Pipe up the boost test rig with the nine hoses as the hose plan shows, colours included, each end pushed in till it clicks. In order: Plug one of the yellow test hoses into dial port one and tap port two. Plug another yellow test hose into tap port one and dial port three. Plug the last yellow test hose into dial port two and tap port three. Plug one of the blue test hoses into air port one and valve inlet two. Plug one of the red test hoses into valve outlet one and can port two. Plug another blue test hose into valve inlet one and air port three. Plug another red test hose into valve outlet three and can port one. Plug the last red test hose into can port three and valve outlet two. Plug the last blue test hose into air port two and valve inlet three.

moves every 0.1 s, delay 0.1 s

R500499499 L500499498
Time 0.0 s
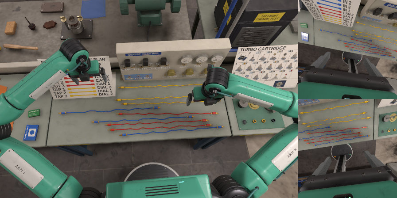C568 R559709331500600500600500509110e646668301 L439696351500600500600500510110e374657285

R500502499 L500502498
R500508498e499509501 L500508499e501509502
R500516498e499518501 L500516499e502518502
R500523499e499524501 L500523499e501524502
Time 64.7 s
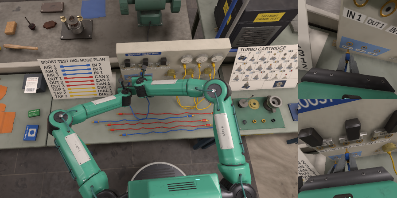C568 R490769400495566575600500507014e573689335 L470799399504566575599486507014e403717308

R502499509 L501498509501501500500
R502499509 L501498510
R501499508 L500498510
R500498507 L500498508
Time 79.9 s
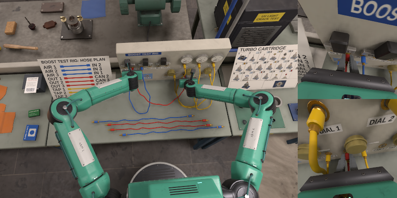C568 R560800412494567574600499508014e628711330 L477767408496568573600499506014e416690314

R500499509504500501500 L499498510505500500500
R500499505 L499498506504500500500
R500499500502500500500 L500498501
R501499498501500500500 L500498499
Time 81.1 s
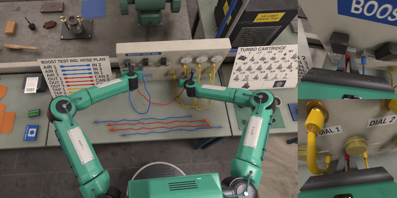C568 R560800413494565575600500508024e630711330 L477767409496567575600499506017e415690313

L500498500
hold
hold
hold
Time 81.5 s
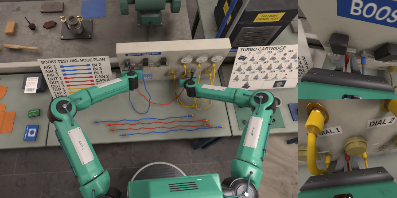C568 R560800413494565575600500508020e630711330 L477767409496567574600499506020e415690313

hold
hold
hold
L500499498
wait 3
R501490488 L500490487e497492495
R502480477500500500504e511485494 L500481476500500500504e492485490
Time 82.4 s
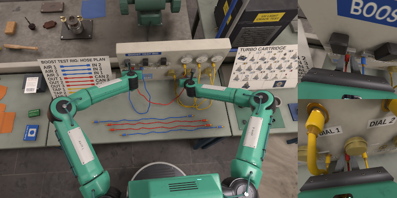C568 R560800413494565575600500508020e630711330 L477767409496567575600499506020e415690313

R503471469 L497479468e486484486
R502467466 L495483464
R502465463 L491489461
R502463460499501500500 L488492459
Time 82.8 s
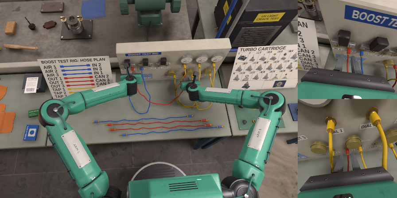C568 R561789402494565576600500508024e637704326 L476760397496566575600499506024e409683307

R503461458499503500500 L484494457500498500500
R503463458499505500500 L481495456500495500500
R504468460500510500500e503481494 L475498457499489500500e483496483
R505477464500516500500 L469500461499484501500e487497486
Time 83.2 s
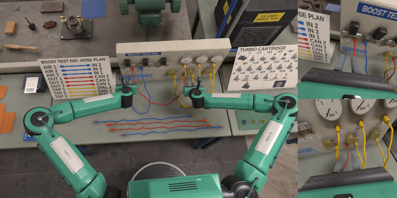C568 R563773385496566575600500505024e645695319 L470757379494566575600499509024e398681298

R505486472499519500500 L466503468500481501500e490501490
R504493478499520500500 L466506475500480500500e493504494
R504497481500520499500 L468506479500480500500
R504499480500520499500 L469507478499480500500
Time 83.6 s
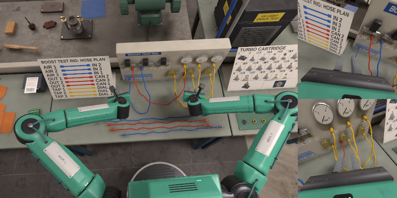C568 R565766372515566574598501480024e641690321 L456758365475566571594499534024e393681292

R503500480500521500500 L470508478499479501500e490517498
R503501481500520500500 L472509479500480501500e490522499
R502505483500520500500 L473512480500480500500e496515501
R502508483500520500500 L475513481500480500500e500510503
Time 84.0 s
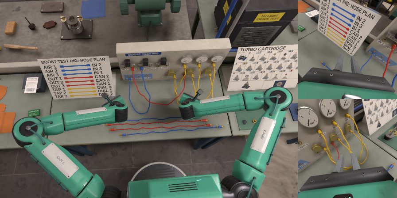C568 R566767364538566565586500449024e629693328 L442762355454567558578499562024e389688291

R501511484499520500500e477508512 L477515482500480501500
R501513484499520500500e472499511 L479517482500480501500
R500515485500520500500e468492510 L480519483500480500500
R500516485500520500500e470497509 L480520484500480500500
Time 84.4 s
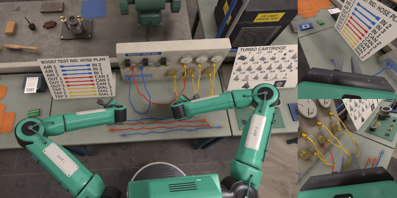C568 R567771358553567552570500428024e621694331 L433768349440567545559499580024e389692292

R499517485500520500500e472499508 L481521484499480500500
R500518486500519500500e476504507 L483520484499480500500
R500519486500519500500 L484521484500481501500
R501521486500520501500e485515506 L484523485500481501500
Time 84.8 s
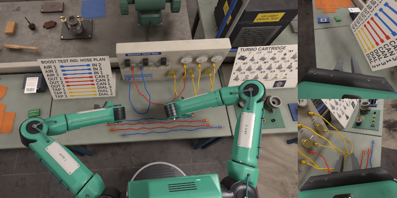C568 R566779352567566535546500411024e609693335 L424778342430567524533500594024e388698293

R503528488500520501500e482514506 L484529487500481500500
R505534491500519501500e488520505 L484535489500481500500
R507538495500516500500 L486538493500484500500
R509536498499512500500 L491536496500487500500
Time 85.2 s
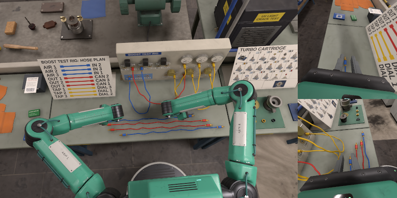C568 R567791348573566514519500402024e603700337 L417790337426567504505500600024e389706295

R507521499500507501500 L496521499500493500500
R504507499
L501498498501500500500
hold
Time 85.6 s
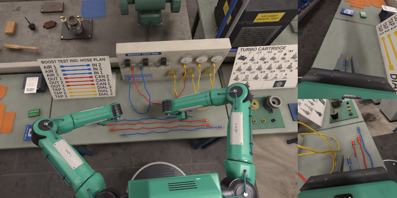C568 R570801348574567505506500400024e604708338 L414801337426567494493501600024e390713297

hold
hold
hold
L502499500
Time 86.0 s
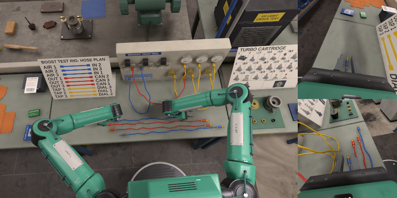C568 R569801347574567505507500400024e604708338 L414801337426567495493500600024e390713297

hold
hold
hold
R500512500500498500500 L503511501
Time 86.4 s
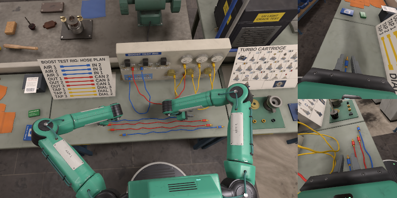C568 R569801347574567505507500400024e604708338 L415801337426567495493500600024e390713297

R500525500500496500500 L505522503
R500531500 L505527503
R500528500500498500500 L503526502
R500522499 L502521500
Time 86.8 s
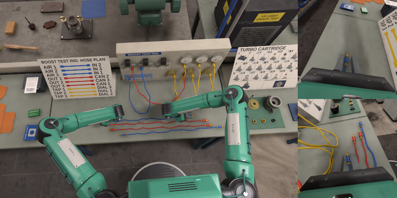C568 R569811348574567508510500401024e601714338 L416810338426567495493500600024e393717300

R501515498 L501514499
R501507499 L501507498
hold
hold
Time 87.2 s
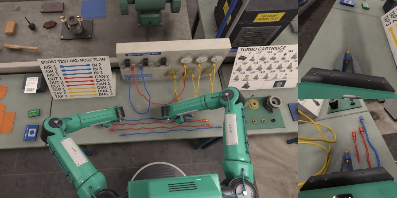C568 R569816348574567508511500401024e599719338 L416815338426567495493500600024e395722301

R501500499500500500476 L501500499500501500476
hold
hold
hold
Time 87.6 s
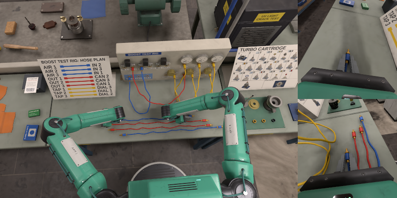C568 R569816347574566508511500401014e599719338 L416815338425566496494499600014e395722301

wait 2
R497482499500497500500 L505482499499503499500
R492464499500493500500 L510465499499507499500
R489450500501490500500 L512451501500510500500
R487448501500488500500 L512449503500511501500
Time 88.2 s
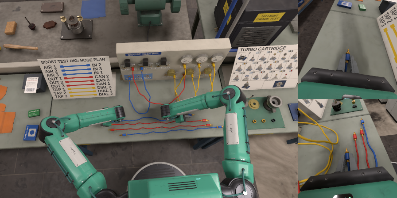C568 R567809348574566512516500401014e600714338 L418809339426567499499500600014e394717300

R485452508500486500500 L512452510500514500500
R484459514500484500500 L512458516500517500500e499471497
R484467518500482499500 L510465521500519500500
R485473520500481499500 L510470523500519501500
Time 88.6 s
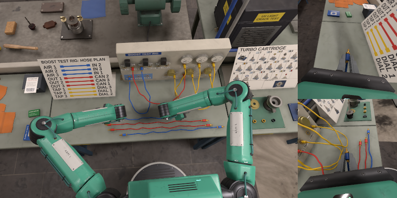C568 R561789351569567527536500407014e599699337 L423789342427567515520500598014e391705298

R484475521500481500500 L509473523501519500500
R484476520500481500500 L509474522501519500500
R484476520501481500500e499478495 L509474522501520500500
R483477520501481500500e500480495 L510474522500520500500
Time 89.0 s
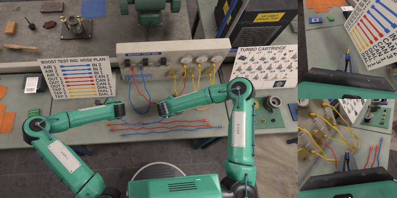C568 R554779360560566545561499420014e598689336 L426777353434567535546500589014e390697295

R481479518500482500500e500483495 L512475521500519500500
R480483516500482500500e500485495 L514478519501519500500
R477486515500481500500e499488496 L517481517501519500500
R474490512500481500500 L518483515500519500500
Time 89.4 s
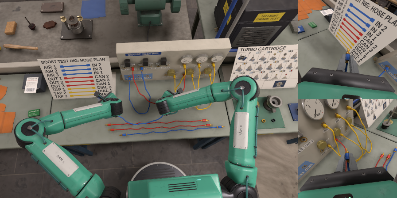C568 R545770368546566560580499440014e597681333 L431767362447567552570499572014e388691291

R472494510501481501500 L521485514500520500500
R470498509501481501500 L523489512500520499500
R468501507500481500500 L525492509501519500500
R465505505500481500500 L527493508501519500500e501496500
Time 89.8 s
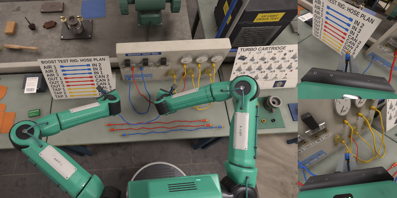C568 R533768374527566570593500464014e595679333 L439762368464567565587499549014e386688288

R463510506500481500500 L529495510500519500500e503496503
R462515510500481500500 L530497513500519500500e505498506
R464524516500484501500 L529502519500516499500e510500512
R467533521500488501500 L528505526500513499500
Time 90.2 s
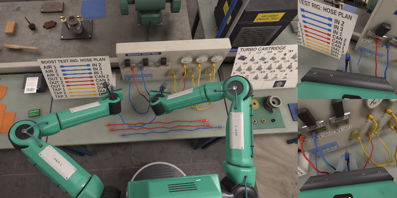C568 R515773378505566575600499495014e588684335 L452760374486566574598499520014e389686290

R473538525500492500500 L524507530500509500500
R479539527501495500500 L520508531501505500500
R482538526501497501500 L516508529501503500500
R485535524500498501500 L514507526
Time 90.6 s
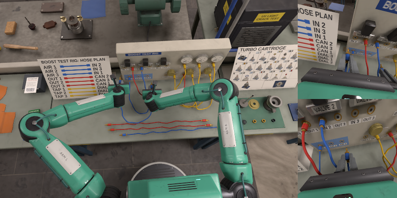C568 R504787388497566575600499505014e580695337 L461763386494566575600499509014e394688297

R490524521 L510505522500501500500
R496513517 L506504518
R499506515 L502502516
R500503514 L500501515e511501509
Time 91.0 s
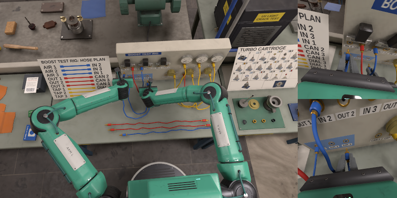C568 R499799397495566575600499507014e574706338 L465766396495566575600499507014e401690303

R501501510 L500500510
hold
hold
hold
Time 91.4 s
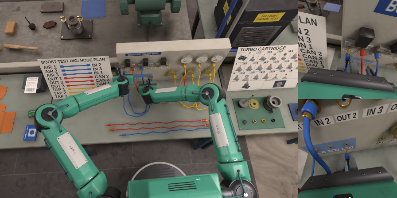C568 R499800401495566575600500507014e573708338 L464767401495566575600499507014e403690305

hold
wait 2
R502499499 L501500498
R502499499
L501499498
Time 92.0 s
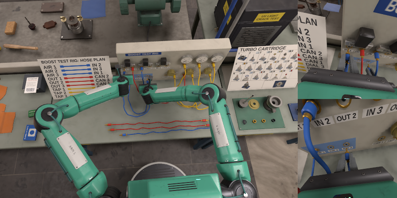C568 R499800401495566575600500507014e573707338 L464767401495566575600499507014e403690305

hold
hold
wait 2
R501499505500499500500 L502498503
R502499510 L503498507500501500500
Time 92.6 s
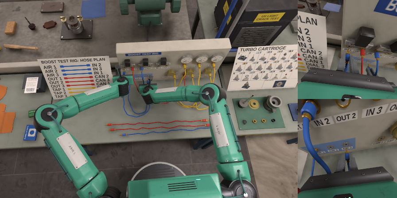C568 R499800402495566575600500507014e574707338 L464767401495566575600499507014e403690305

R502499511499499500500 L502499509
R501499509 L501499508
R500498507 L500499506
R500498506e501508500 L501499506
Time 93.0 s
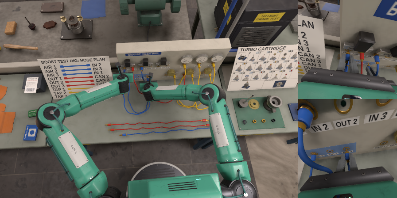C568 R499800406494566575600499508014e573708338 L465767405496566575600499506014e405691307

R501499507e502513501 L501499508
R501499509e502513501 L501499509
hold
hold
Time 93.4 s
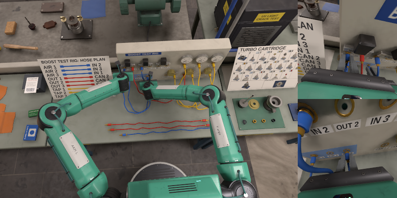C568 R499800408494567574600499508014e574711338 L464767406496567574600499507014e406691307

R500499508 L500498508
R500499511 L500498511
R500499513 L500498513
R500499515500500500500 L500498514
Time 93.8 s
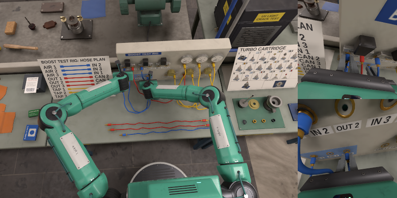C568 R499800409495567574600499508014e574712338 L464767407496567574600499506014e407691308

R500499511501500500500 L501498511
R501499510504500501500 L501498510504500500500
R501499506 L501498506
R501499501502500501500 L501498501502501500500
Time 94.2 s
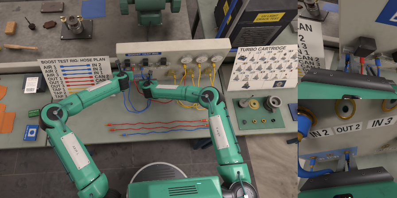C568 R498800409495567574600499508014e573713338 L464767408496567574600499507014e407691308

R501499499 L501498499
R501499498500500500500 L502498497
R502499498 L502498498501500500500
L502498498
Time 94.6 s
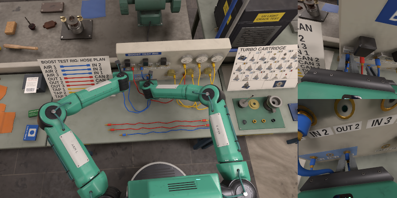C568 R499800409495566575600499508014e574712338 L464767408496566575600499506014e406691308

hold
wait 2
R501499499 L501498499
R501499501500500500510 L501498500500500500510
R501499501500500500506 L501498501500500500506
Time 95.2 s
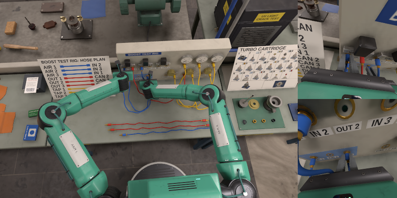C568 R499800409494566575600499508014e574712338 L464767408496566575600499506024e406691307

hold
hold
hold
hold
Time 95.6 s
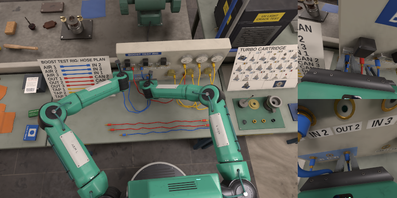C568 R499800410494566575600499508020e574712338 L464767408496566575600498506020e406691307

hold
hold
R502489489 L502490488
R504480478500500500505 L502482477500500500504
R509472470 L500479469
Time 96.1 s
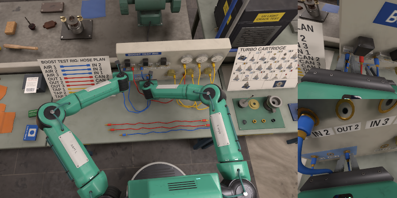C568 R499796406494566575600499508023e576708338 L465764404497566575600498506024e403689305

R514469468 L498484467e487490486
R519467467 L496489465e487490485
R523466466 L495492464e486493484
R526465465499501500500 L493493463499499501500e484497483
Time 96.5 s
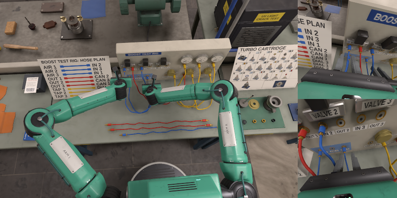C568 R505785394494566575600499508025e584699338 L463759391496566575600498506024e398685299

R528466464499503500500 L492494463499498501500e484499483
R532469465500506500500 L491495464500495500500e488499486
R537474466500509500500 L490498464500491500500
R542481469500513500500 L488500466500487501500
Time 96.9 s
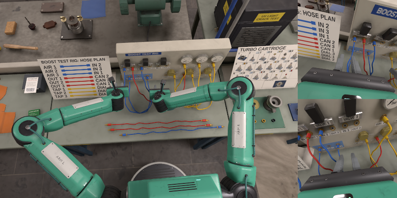C568 R517771379498566575600500503025e596686335 L459757376492566575599499511024e391684291

R546487473499517500500 L487502470499484501500
R547492476499519500500 L487504473499482500500
R547496478500520500500 L487506476500481500500
R545498479500520500500 L487506477500480500500
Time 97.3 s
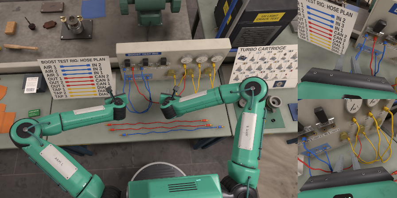C568 R536766369516567573598500479025e606681332 L453758363475566570594499534024e389684289

R544498480500520500500e514498496 L488506477500480501500
R542500480500520500500 L488508478500481501500
R540503480500520500500 L489510478499481500500e510504512
R537507481500520499500 L491511479499481500500
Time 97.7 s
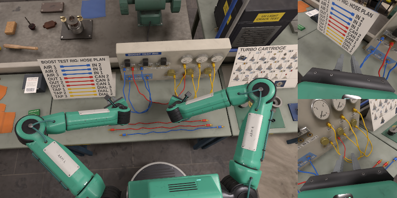C568 R555767360538567564586501449025e614681330 L447762353454567559578499562024e392686294

R535509482500520499500 L493513480500481501500
R532511483500520500500 L493516482500481501500
R529513484500520500500 L494517483500481500500
R528516484500520500500 L495518483500481500500
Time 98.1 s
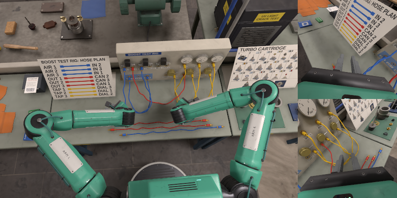C568 R568771354553566553571500429025e617684330 L444768346441567546561500579024e396690299

R526517484500519500500 L496520482500481500500
R525517484500519500500 L497520483500481500500
R525517484499519500500 L497520483500481500500
R525518485500519500500 L497521483500481500500
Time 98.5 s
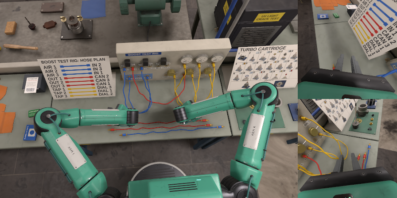C568 R579778347566567536547500412025e621692331 L442777339431567527536499593024e399697304

R524521486500519500500 L496523484499481500500
R522527488500519500500 L494529486499482500500
R520534491500519500500 L492535489500482500500e506525506
R516537495500516500500 L491538493500484500500
